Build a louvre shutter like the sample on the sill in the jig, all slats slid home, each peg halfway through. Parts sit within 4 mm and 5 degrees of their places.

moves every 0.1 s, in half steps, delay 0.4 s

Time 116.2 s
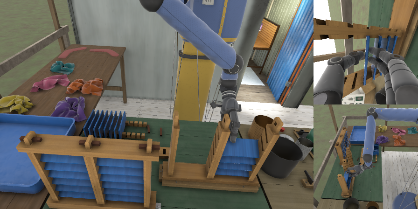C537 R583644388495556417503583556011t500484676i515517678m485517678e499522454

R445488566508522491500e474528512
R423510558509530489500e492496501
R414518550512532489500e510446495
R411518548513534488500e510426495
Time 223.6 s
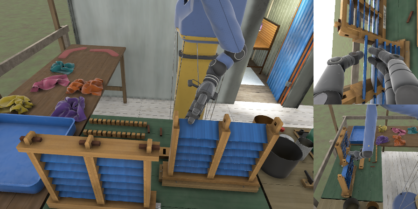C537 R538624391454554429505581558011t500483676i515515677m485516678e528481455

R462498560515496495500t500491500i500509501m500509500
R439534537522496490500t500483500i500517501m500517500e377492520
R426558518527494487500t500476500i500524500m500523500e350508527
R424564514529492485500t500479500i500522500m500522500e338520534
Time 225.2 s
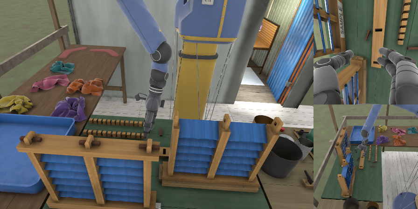C537 R493659412484595472509530595070t500453677i515545678m485545678e450495480

R454558510518496492500e491578513
R472552508512498495500e509556492
R486544504e515538486
R496524502501500498500
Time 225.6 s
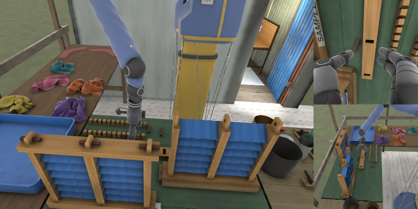C537 R476675414496600492506508600070t500453677i515545678m485545678e433518491

R499504502
hold
R502496504499500502500
hold
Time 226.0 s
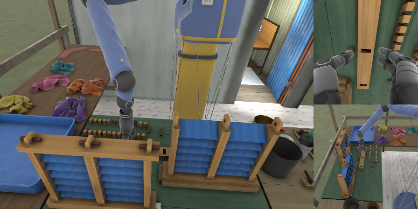C537 R470686416500600500504500600070t500453677i515545678m485545678e433531492

hold
R503496500
hold
hold
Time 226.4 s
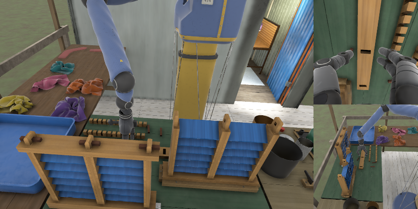C537 R469686416500600500504500600070t500453677i515545678m485545678e433531492

R503494500
hold
hold
hold
R506516505
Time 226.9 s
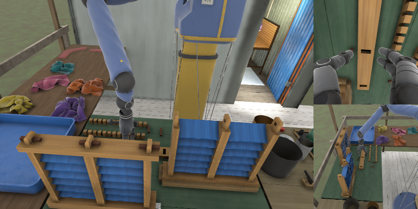C537 R470686416500600500504500600070t500453677i515545678m485545678e433531492

R509534508
R506538508
R502530504
R502518507
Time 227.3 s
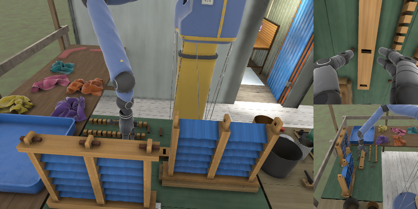C537 R470686415500600500504500600070t500453677i515545678m485545678e433531492

R505508512
R504500514
R502498513
R500504506
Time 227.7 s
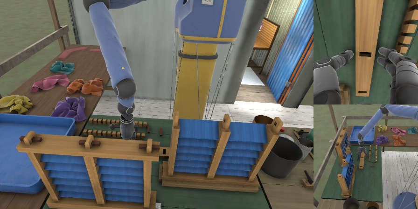C537 R470694416500600500504500600070t500453677i515545678m485545678e435536491

R501510498
Rt500502500
hold
hold
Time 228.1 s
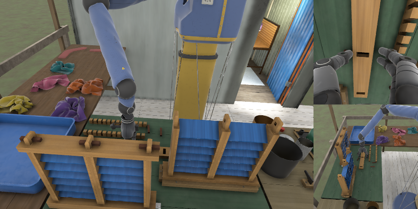C537 R471695418500600500504500600071t500451677i515545678m485545678e434537492

Rt500509500i500492500m500492500
Rt500501500i500488500m500488500
Ri500488500m500488500
Rt500504499i500500499m500500499
Rt500517497i500493498m500494498
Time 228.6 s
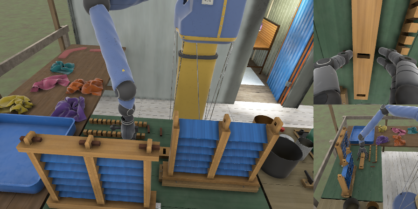C537 R471697418500600500504500600070t500453677i515545678m485545678e435538491

Rt500526494i500487496m500488497
R503488503t500525494i500484497m500484497
R502472504t500524494i500482496m500482496
R502450501i500481496e494474500
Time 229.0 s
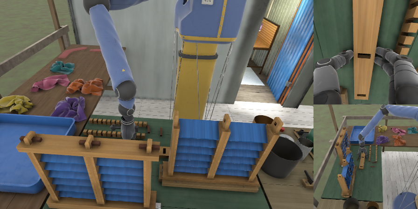C537 R471697418500600500504500600059t500454677i515536678m485535678e435538491

R503428500
R510408504
R520396507
R539398507
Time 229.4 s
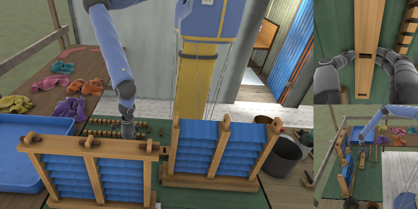C537 R471695418500600500504500600054t500460676i515537678m485537678e434537492

R554406507e501454496
R569412509
R576418510
R579422510
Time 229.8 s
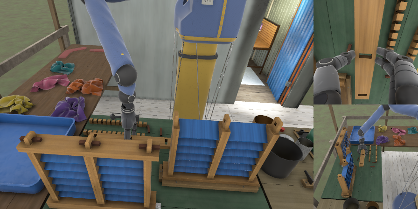C537 R473677419500600499504501600054t500460676i515537678m485537678e430526495

R580422508e527466475
R581422507e528464474
R581424504e529470472
R582424500e535468469
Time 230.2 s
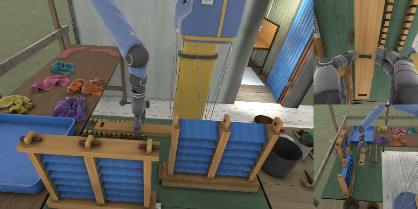C537 R486659420500600499504501600054t500460676i515537678m485537678e430516495

R584428498e539470467
R585426494e543470466
R586428490e547468464
R586432490e551470462
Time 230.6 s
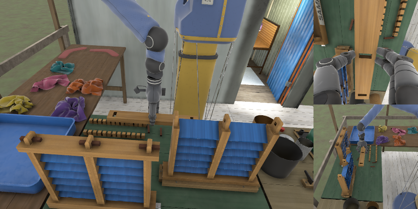C537 R503643422500600499504501600054t500460676i515537678m485537678e435508490

R587432488e553470464
R588434484e561470460
R589436479e565466461
R589438476e578444462
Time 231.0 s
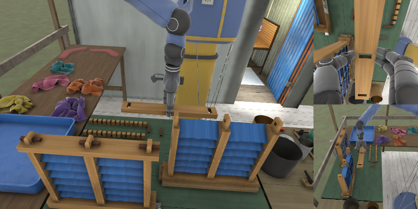C537 R520628420500600499504501600054t500460676i515537678m485537678e444500483

R587440472e581444464
R588442468e578464465
R588446465e577478466
R575452462e571484469
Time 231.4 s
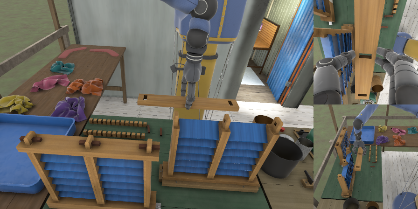C537 R539615417500600500504500600054t500460676i515537678m485537678e457492475

R558464460e562490474
R538474459e550496479
R521484457e538502483
R509490468
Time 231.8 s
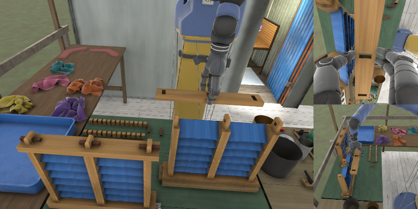C537 R558603410500600500504500600054t500460676i515537678m485537678e475482468

R505494485
R503494500
hold
hold
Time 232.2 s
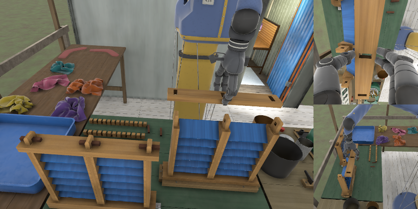C537 R567598400500600500504500600054t500460676i515537678m485537678e486480464

hold
hold
R503496503
R502496504
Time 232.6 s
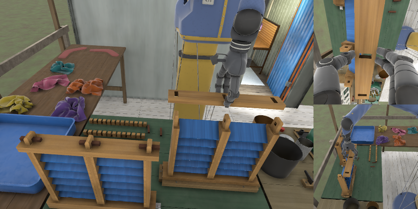C537 R567598398500600500504500600054t500460676i515537678m485537678e487480464

R502496504
hold
hold
R503494481
R503494460
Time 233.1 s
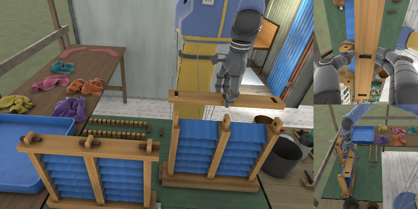C537 R567598398500600500504500600054t500460676i515537678m485537678e487480464

R502496449
R500496448502500501500
R499496449
R502496454500500500500
R501502472
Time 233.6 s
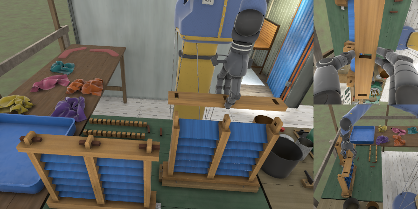C537 R567598394500600500504500600054t500460676i515537678m485537678e489481463

R500508487
R500510497
R502508501
R503508503
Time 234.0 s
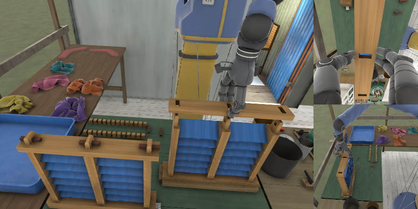C537 R567598382500600502504498600054t500460676i515537678m485537678e497483460

R503508503
R504512501e510510495
R503516503
R503522503
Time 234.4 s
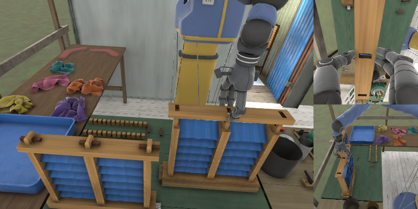C537 R567601380500600501504499600054t500460676i515537678m485537678e498485459

R502524504
R503526503
R503522503
R503518503
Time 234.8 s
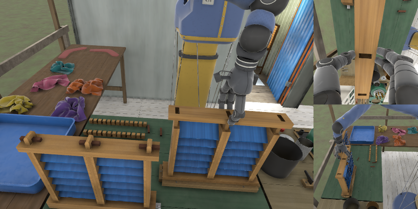C537 R567605380500600501504499600054t500460676i515537678m485537678e499486458

R505514504
R505506504
R503500503
hold
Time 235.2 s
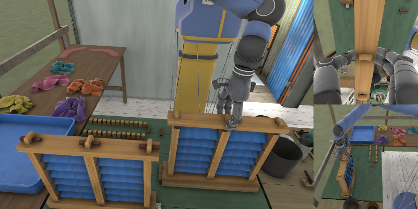C537 R567611380500600501504499600054t500460676i515537678m485537678e499490457

hold
Rt500517496i500486497m500486497
R503496503t500506499i500495499m500495499
Rt500499500i500501500m500501500
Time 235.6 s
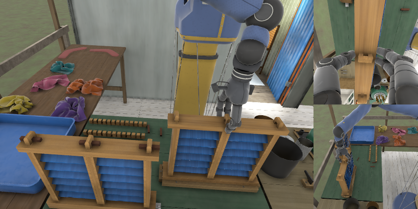C537 R567613380500600501504499600054t500460676i515537678m485537677e499492457

R503492503t500498500i500502500m500502500
R503470503t500497500i500503500m500503500
R502446504t500496500i500504500m500504500
R501426508t500495500i500507500m500506500
R500422518t500504500i500496500m500496500e497456513
R497446550500502500500t500512500i500488500m500489500
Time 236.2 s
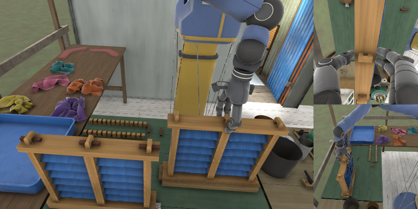C537 R567613380500600501504499600059t500458676i515539678m485539678e499492457

R490482582502504501500t500512500i500488500
R467514590503508500500t500512500i500488500m500489500
R448528582503508500500t500512500i500488500m500489500
R431538567503508500500t500502500i500498500m500499500
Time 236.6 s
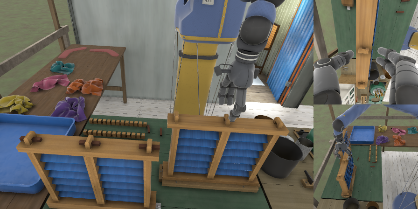C537 R567598383500600500504500600062t500456677i515541678m485541678e497483460

R423540555503510500500t500509497i500493498m500493498e423522531
R417542544503510500500t500504500i500496500m500496500
R413544536503508500500t500504500m500497500
R411544529503508500500t500501502m500498502
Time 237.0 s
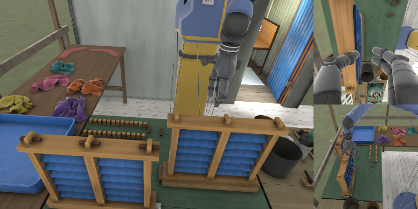C537 R558601400500600501510499600032t500472677i515526678m485527678e481482465

R408544524500508500500t500505499i500496499m500497500e436530534
R408542524500508500500t500513496i500490497m500490498e439526537
R411542524500510500500t500499500i500501500m500499500e442530537
R408544524502510501500t500496501i500503501e445530537
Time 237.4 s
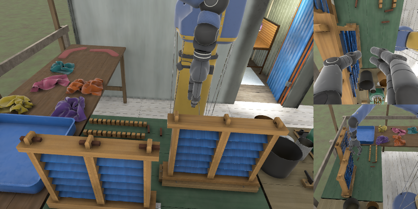C537 R539611409501600502516498599024t500476676i515522678m485523677e464487473

R411542524502508501500
R411544524500508500500t500497501
R411546521500508500500
R412550516500508500500
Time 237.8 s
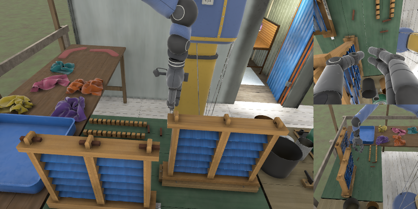C537 R518621413501600502523498597013t500482675i515518677m485518677e449493481

R417558510499508502500e466536527
R425566501499508502500e478538516
R433572495502508501500e492540503
R444580486500508500500
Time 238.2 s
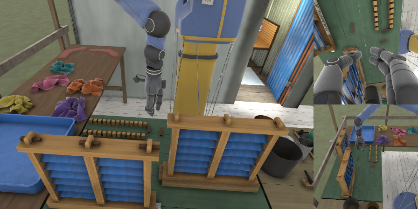C537 R498632417502600503529497596022t500477676i515521678m485521678e437499490

R454582476499506502500
R464586469
R476588463499504502500
R486590459
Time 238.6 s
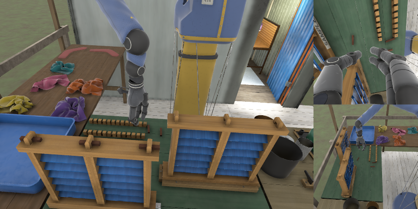C537 R482648416502600504535496594022t500477676i515521678m485521678e432507494

R494588455496502502500e548560457
R497578463496502502500
R499564473
R502554486
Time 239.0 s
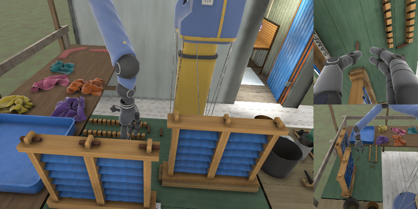C537 R474668409502600505538495592022t500477676i515521678m485521678e436519489

R504544493
R504524498
hold
hold
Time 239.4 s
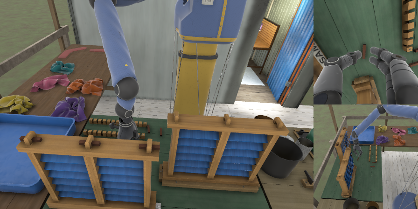C537 R473685401501600504539495592022t500477676i515521678m485521678e445531481

hold
hold
R500496500
R500494500
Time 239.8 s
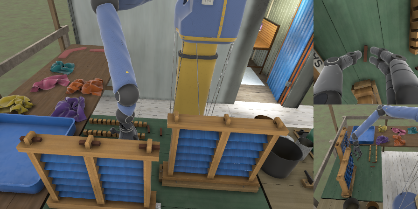C537 R473690400501600504539496592022t500477676i515521678m485521678e447535480

hold
hold
hold
R503512503
R503528503500498500500
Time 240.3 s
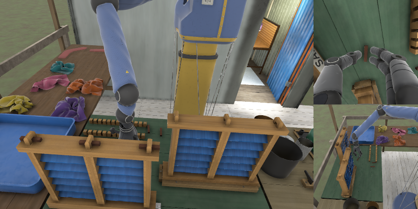C537 R473689400501600503539497592022t500477676i515521678m485521678e447535480

R506534502
R506530502
R505524504e510538501
R503516503e505538507
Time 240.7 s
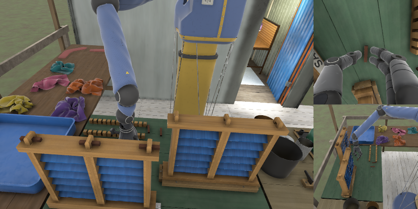C537 R473692400501600503539496592022t500477676i515521678m485521678e447536480

R500508503
R502504504
Rt500503501i500495500m500495500
hold
